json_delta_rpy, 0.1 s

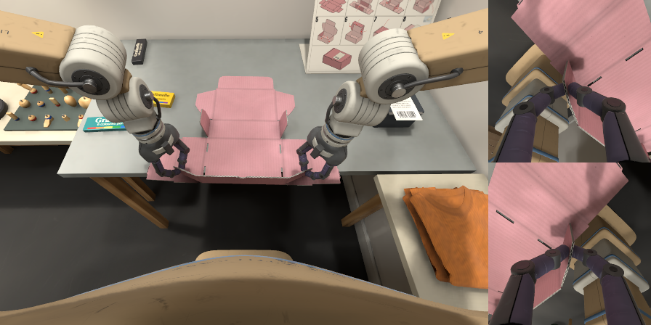R 351 -162 65, 0 12 -99, -81 -59 -7, 0, tips 0 -8 145, 0 7 146. L 358 168 65, -1 -12 -99, 78 -62 7, 0, tips 0 5 146, 0 -9 146. Base. Head 0 60. Camera 88 0 564, 50 0 -87, 0 -100 0

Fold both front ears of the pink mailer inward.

{"right": {"position": {"x": 8.0, "y": 5.3, "z": -0.4}, "rotation": {"roll": -0.3, "pitch": -1.0, "yaw": 8.2}}, "left": {"position": {"x": 7.0, "y": -5.6, "z": -0.5}, "rotation": {"roll": 0.3, "pitch": -0.9, "yaw": -8.0}}}
